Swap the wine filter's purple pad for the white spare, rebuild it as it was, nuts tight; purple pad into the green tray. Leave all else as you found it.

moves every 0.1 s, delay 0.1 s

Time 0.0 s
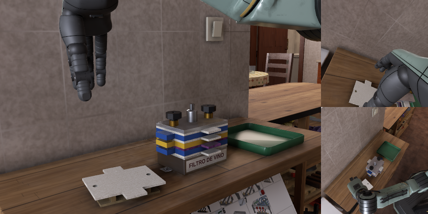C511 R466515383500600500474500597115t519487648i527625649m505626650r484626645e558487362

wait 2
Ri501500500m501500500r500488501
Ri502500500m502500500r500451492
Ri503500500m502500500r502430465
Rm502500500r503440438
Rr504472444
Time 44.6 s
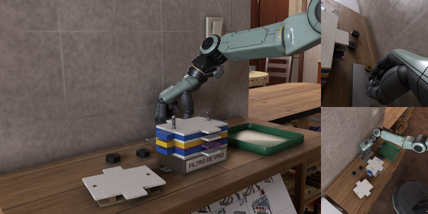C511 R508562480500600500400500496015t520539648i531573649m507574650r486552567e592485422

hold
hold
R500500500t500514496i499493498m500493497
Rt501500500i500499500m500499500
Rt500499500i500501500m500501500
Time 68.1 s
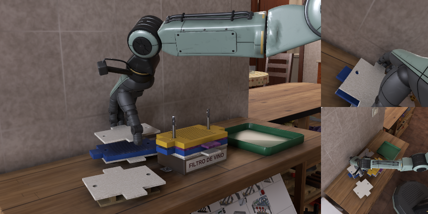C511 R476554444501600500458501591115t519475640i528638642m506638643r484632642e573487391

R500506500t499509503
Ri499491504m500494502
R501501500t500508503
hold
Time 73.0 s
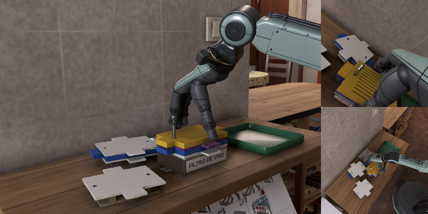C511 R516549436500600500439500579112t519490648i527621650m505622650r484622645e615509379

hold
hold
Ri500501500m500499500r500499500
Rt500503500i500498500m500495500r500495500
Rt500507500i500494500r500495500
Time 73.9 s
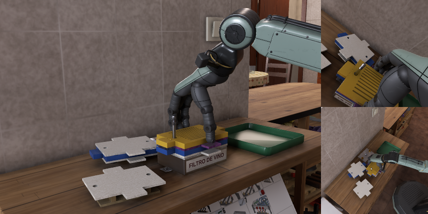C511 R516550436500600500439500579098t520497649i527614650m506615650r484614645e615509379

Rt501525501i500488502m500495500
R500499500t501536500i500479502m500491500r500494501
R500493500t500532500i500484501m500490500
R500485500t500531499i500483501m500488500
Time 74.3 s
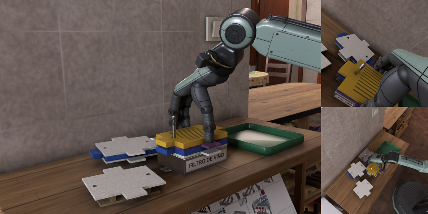C511 R516550436500600500439500579094t520501649i527614651m505615650r484613645e615509379

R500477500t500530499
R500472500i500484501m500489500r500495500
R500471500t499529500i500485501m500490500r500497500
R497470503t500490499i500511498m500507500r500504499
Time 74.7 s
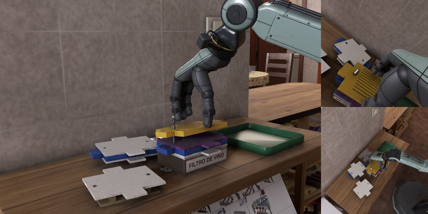C511 R516537435499600500439499579057t520526649i527599652m505604650r484608646e612508380

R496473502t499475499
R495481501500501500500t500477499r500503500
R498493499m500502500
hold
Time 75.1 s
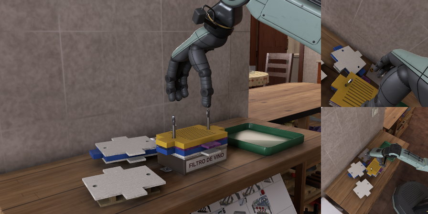C511 R515530436500600500440500580091t519502649i527611650m505612650r484612645e609507382

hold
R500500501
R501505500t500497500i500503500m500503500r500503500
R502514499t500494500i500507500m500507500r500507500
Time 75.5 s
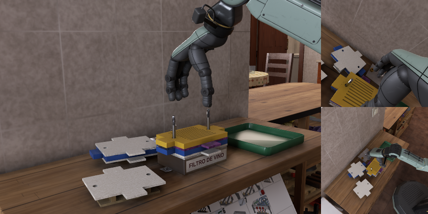C511 R515530436500600500440500580093t519500649i527612650m505612650r484612646e609507382

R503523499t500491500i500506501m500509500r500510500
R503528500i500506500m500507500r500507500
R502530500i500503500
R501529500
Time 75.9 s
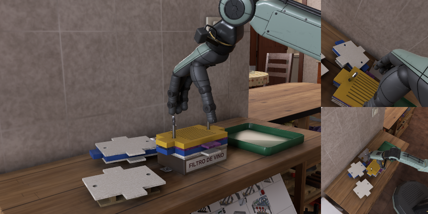C511 R516542436500600500440500580111t519491649i527621650m505621650r484622646e613508380

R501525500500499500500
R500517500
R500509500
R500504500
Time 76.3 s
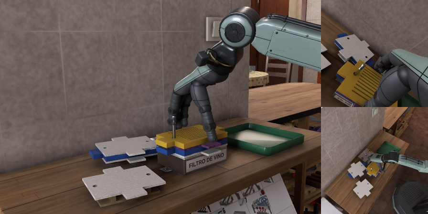C511 R516550436500600500439500579112t519491649i527621650m505622650r484622646e615509379

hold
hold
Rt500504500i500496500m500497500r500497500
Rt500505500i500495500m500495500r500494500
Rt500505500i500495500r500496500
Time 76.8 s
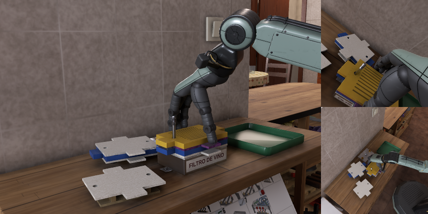C511 R516550436500600500439500579110t520492649i527620650m505621650r484622646e615509379

Rt500504500i500496500m500495500r500496500
Rt500504500i500495500m500495500r500496500
Rt500504500m500495500r500496500
Rt500506501m500499500r500495500
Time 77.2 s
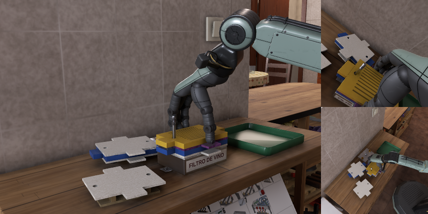C511 R516550436500600500439500579099t520497649i527614650m505616650r484615646e615509379

Rt500520502i500490502m500496501
R501496500t501532501i500483502m500493501r500496500
R500488500t501528500i500484501m500493500
R499479500t500528500i499482501m500492500r500495500
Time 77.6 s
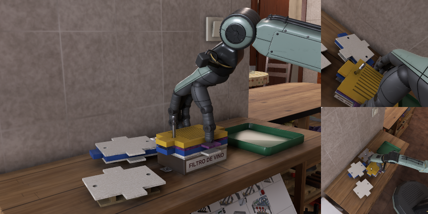C511 R516549436500600500439500579094t520501649i527614650m505614650r484613645e615509379

R500474500t500530500i499481501m500491500
R500470500t501529500r500495500
R500470500t501528500
R497470500500501500500
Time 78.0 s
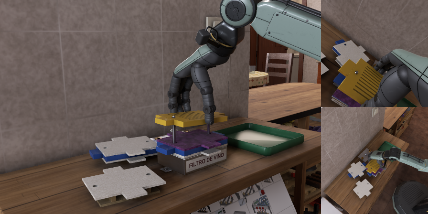C511 R516538436500600500439500579094t520501649i527614650m505614650r484611645e613508380

R493470501
R481477503500503499500i500482501m500492499r500499500
R466490505500506499500
R455501507500507500500
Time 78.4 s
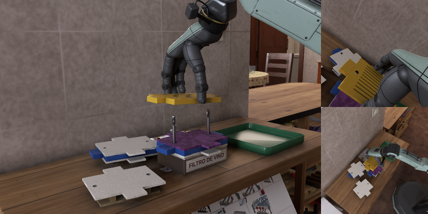C511 R510527437500600500442500582094t520501649i527614650m505614650r484609645e605506383

R452508508500507500500
R454514508500507500500t500527500
R459519507500507501500
R464523506501506501500
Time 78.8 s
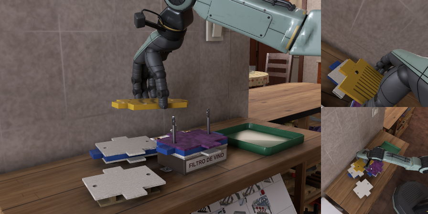C511 R490532441501600499451501587094t520501649i527614650m505614650r484609645e588497388

R469527505501505501500t500526500
R474530504500504501500i500483501
R483530503
R493528501501501502500t500525500
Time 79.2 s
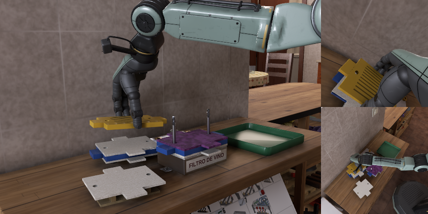C511 R477544444501600499458502591094t520501649i527614650m505614650r484609645e576489390

R499521500501501502500
R501513500
R501506500
hold
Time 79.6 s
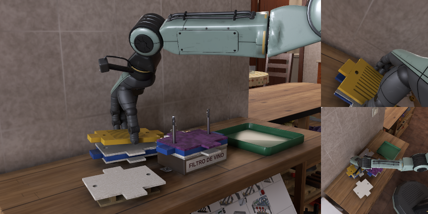C511 R476552444500600500459500591094t519500649i527613650m505614650r484609645e574487390

R500500500
Rt500524500i500484501m501493500r500500501
R500500500500500499500
R500502499503500496500
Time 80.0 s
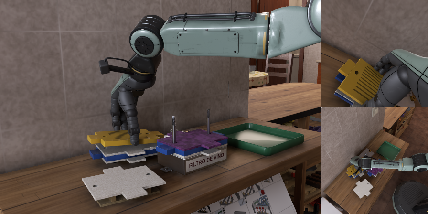C511 R476553444500600500459500591094t519500649i527613650m506614650r484610646e574487390

R499503499505499494500t500523501i500485501m500493500r500498500
R499506499504499496500
R500508499t501522501
R501505500t501523501m500494500
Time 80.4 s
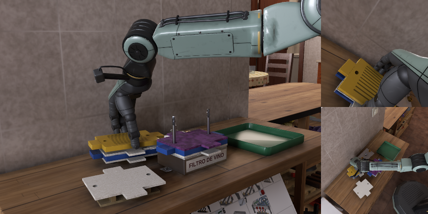C511 R476555444507600505458498591095t519500649i527613650m506614650r484609645e571485390

R501500501500500500500t501524500
hold
hold
Rt501518501i499488501m500495500r500499500
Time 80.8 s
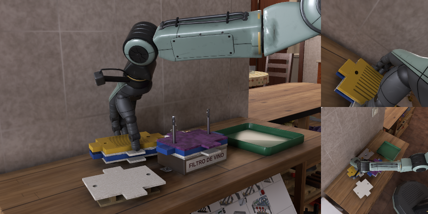C511 R476556444507600505458498591094t519500649i527613650m506614650r484609645e570485390

Rt500506501i500496501m500498500
Rt500499500i500501500m500501500r500501500
hold
Ri500501500m500501500r500502500
R500499500t500499500i500501500m500501500r500502500
R500491500t500497500i500503500m500503500r500504500
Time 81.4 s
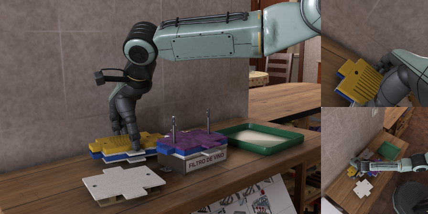C511 R476556444507600505458498591099t519498649i527616650m506616650r484610645e570485390

R500482500t500493500i500506500m500506500r500508500
R502474499r500510500
R506470499r500508500
R514470500500499500500
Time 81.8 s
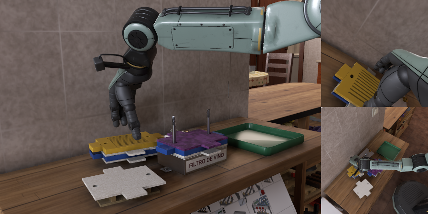C511 R477547444506600505458498591111t519491649i528622650m505621650r484620645e572486389

R521472501499497500500
R527474501499496500500
R532474501499496501500
R536477501498496501500
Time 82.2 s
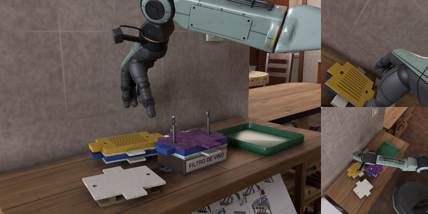C511 R486534443505600505454498589112t519491649i528622650m505622650r484622645e580493388

R541489500498495500500
R547503501498494500500
R549516501498494501500
R547524501498494501500
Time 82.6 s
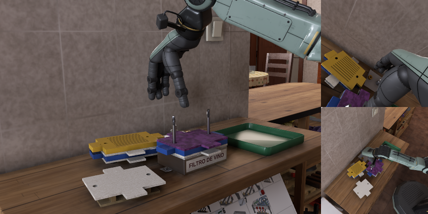C511 R505531443502600503447499584112t519491649i527622650m505622650r484622645e596502386

R543529501498494501500
R537531501498495501500
R524532500
R511531500500499500500
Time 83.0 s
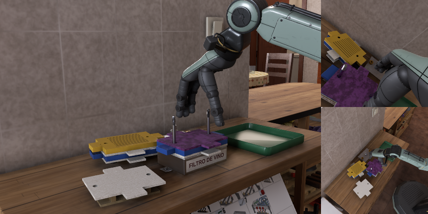C511 R523544442500600500440500580112t519491649i527622650m505622650r484622645e615509380

R503524500
R501515500
R501507500
R500502500
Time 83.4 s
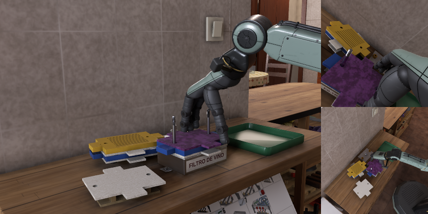C511 R524553442500600500439500579112t519491649i527622650m505622650r484622645e620510378

hold
hold
Rt500501500i500499500r500499500
Rt500505500i500496500m500496500r500495500
Ri500492500m500493500
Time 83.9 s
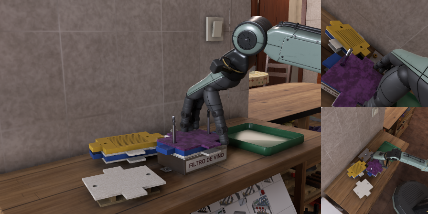C511 R524553442500600500439500579110t519492649i527621650m505622650r484622645e620510378

Rt500504500i500496500m500491500r500495500
Rt500504500i500496500m500496500r500495500
Rt500504500i500497500m500497500r500495500
Rt500512502i500494501r500495500
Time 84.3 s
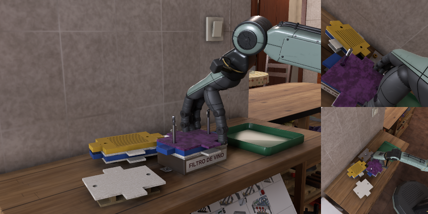C511 R524553442500600500439500579098t520497649i527614650m506614650r484614645e620510378

Rt501526502i499487502m500493500
R501499500t501534500i499482501m500490499
R500491500i499481501
R500482500t501535499i500479501m500488500r500494500
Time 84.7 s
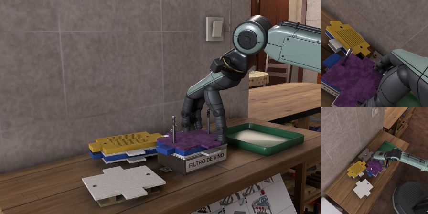C511 R524552442500600500439500579094t520501650i527614650m505614650r484612645e620510378

R499475500t501533499
R500471500i500480501m500489500
R500469500t501532499r501502500
R501469501
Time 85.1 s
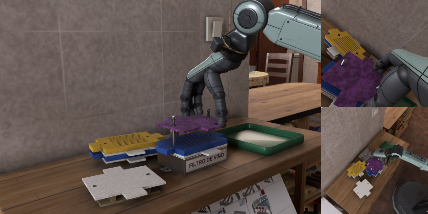C511 R524541442500600500439499579094t520501650i528614650m506614650r483607645e618509379

R505470504
R511472509
R524485519t501531500i499481501r500499500
R536501529
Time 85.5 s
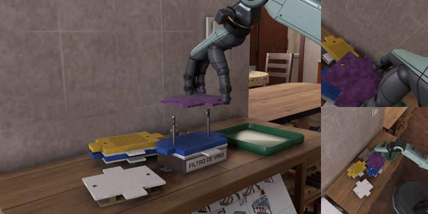C511 R530529446500600500439499579094t520501650i528614650m506614650r484610645e617509382

R542510534t501530500
R542512533t501531500r501501500
R540515532
R539521531
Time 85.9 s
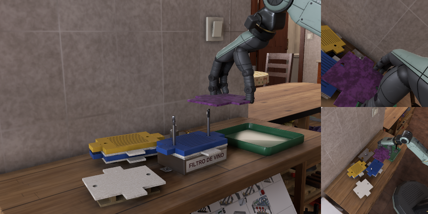C511 R547533458500600500439500579094t519501650i527614650m506614650r484609645e623510381

R537527529
R535531527
R532533525
R530534523
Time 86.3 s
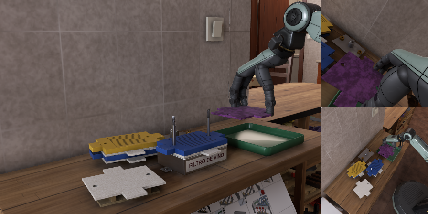C511 R565547472500600500439500579094t519501650i527614650m506614650r484610645e630511379

R524527519
R517518513
R508509507
R502503502
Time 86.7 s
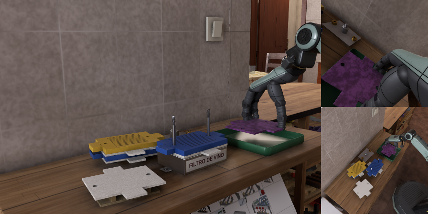C511 R573556478500600500439500579094t519501650i527614650m506614650r484610645e631511379

hold
hold
R501505501500501499500
R501511503501501499500
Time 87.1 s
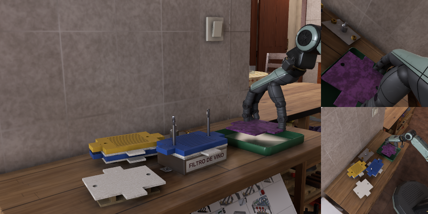C511 R573556478500600500439500580094t519501650i527614650m506614650r484610645e631511379

R500514502502500497500
R499516500503500496500
R499513499503500497500
R500509499
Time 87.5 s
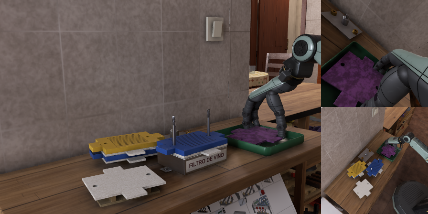C511 R573563479505600503440500580094t519501650i527614650m506614650r484610645e631511379

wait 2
R500500500
hold
Rt500524500i499485501m500491500r500499500
Rt500508501i500495501m500497500r500499500
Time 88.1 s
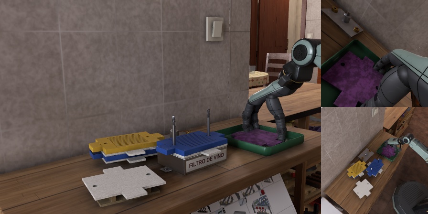C511 R573565478505600504440500580094t519501650i527614650m506614650r484609645e631511378

R500500500500501500500t500499500i500501500m500501500r500501500
hold
Ri500501500m500501500r500502500
Rt500500501i500501500m500501500r500502500
R500498500t500498500i500503500m500503500r500504500
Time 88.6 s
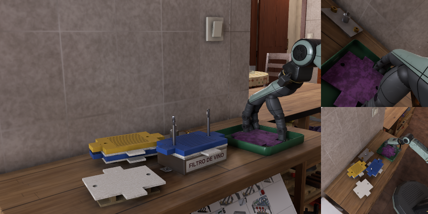C511 R573565478505600504441500580099t519498649i528616650m506616650r483610645e631511378

R500492500t500497500i500504500m500504500r500505500
R500486500t500497500i500503500m500504500r500505500
R500484500t500496500r500506500
R500485500t500497499i500501500r500507500
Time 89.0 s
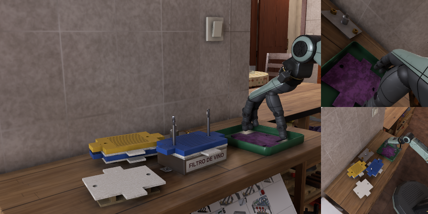C511 R573561478505600504441500580106t519495650i528620650m506620650r483615645e631511378

R500490500t500497499
hold
hold
hold
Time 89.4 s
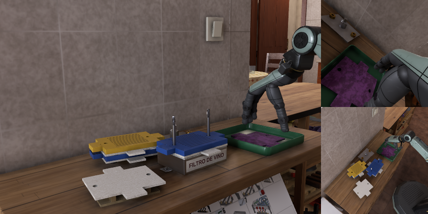C511 R573557478505600504441500580110t519492649i528621650m506621650r483622645e631511379

R498490499t501496499i499503499m500504500r500503500
R495481495t501493498i500507498m500507499r500507499
R483481484500501500500t500490496i500510496m500510497r500509497
R470486473500502500500t500489494i500510494m500511494r501510495
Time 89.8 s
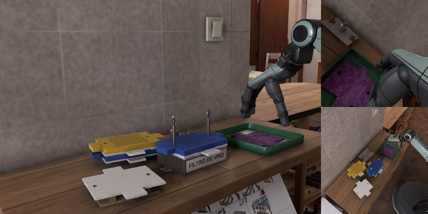C511 R570551475505600504441500581115t520485647i527628648m506627649r483628644e631511378

R462490466499502500500t500487493i500510493m500511493r501509494
R460494464499502501500t499489493i500512492m500511492r501509494
R459495464499502501500t496489494i500512491m500511492r500508494
R460495464499502501500t500492495i500508493r500509493
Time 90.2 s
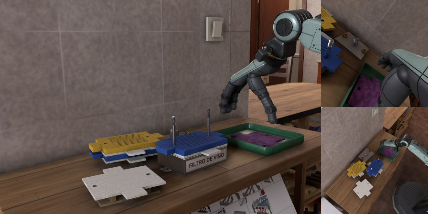C511 R554548462505600504444500583115t519473639i527639641m505640641r484638638e629511377

R460495464499502501500
R459496463499502501500
R459497463499502501500i500501500
R460498464
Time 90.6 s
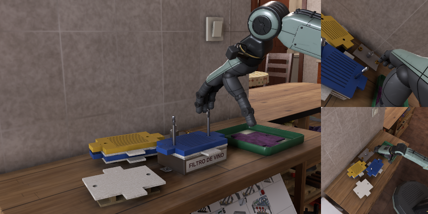C511 R535546447504600503447500585115t520466636i528645635m505645637r484646632e624510377

R460499464499501501500
R459499464499502502500
R459500463498502502500
R460500463498502501500
